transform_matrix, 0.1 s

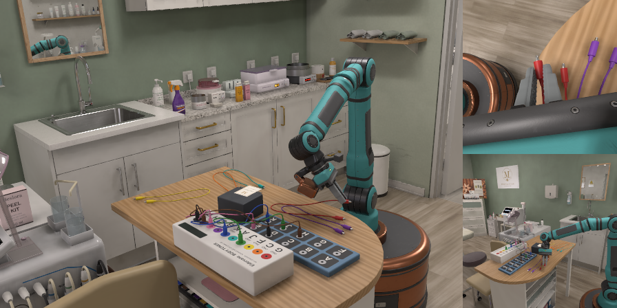R 577 237 62, -23 54 -81, 92 39 0, 12. Base. Camera 1858 1048 740, -65 -69 -32, -71 70 -6
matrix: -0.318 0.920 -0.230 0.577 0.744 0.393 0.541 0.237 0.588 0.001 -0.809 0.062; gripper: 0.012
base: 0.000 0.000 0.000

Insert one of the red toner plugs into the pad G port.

matrix: -0.416 0.882 -0.222 0.591 0.774 0.472 0.422 0.241 0.477 0.003 -0.879 0.063; gripper: 0.000
